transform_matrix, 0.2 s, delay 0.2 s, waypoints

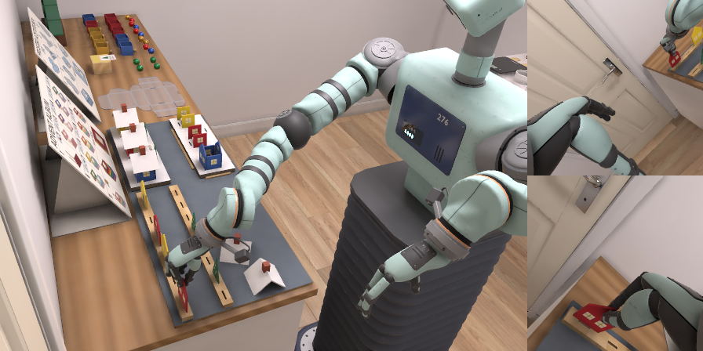R 651 19 90, 7 -1 -100, 99 -13 7, 0, tips 12 32 105, 14 42 105, 6 37 59. L 405 317 285, 0 0 -100, -100 0 0, 81, tips 13 10 103, 18 -89 104, 3 -90 105. Base. Camera 813 634 849, -37 -70 -60, -91 41 8
right matrix: 0.125 0.990 0.071 0.651 0.992 -0.125 -0.008 0.019 0.001 0.071 -0.997 0.090; gripper: 0.000; thumb: 0.012 0.032 0.105; index: 0.014 0.042 0.105; middle: 0.006 0.037 0.059
left matrix: 0.001 -1.000 -0.002 0.405 -1.000 -0.001 0.000 0.317 0.000 0.002 -1.000 0.285; gripper: 0.081; thumb: 0.013 0.010 0.103; index: 0.018 -0.089 0.104; middle: 0.003 -0.090 0.105
base: 0.000 0.000 0.000

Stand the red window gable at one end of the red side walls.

right matrix: 0.126 0.989 0.071 0.649 0.992 -0.126 -0.009 0.015 0.000 0.072 -0.997 0.113; thumb: 0.013 0.044 0.102; index: 0.015 0.037 0.103; middle: 0.006 0.037 0.058
left matrix: 0.001 -1.000 -0.001 0.405 -1.000 -0.001 0.001 0.317 -0.001 0.001 -1.000 0.285
base: 0.001 0.000 0.000
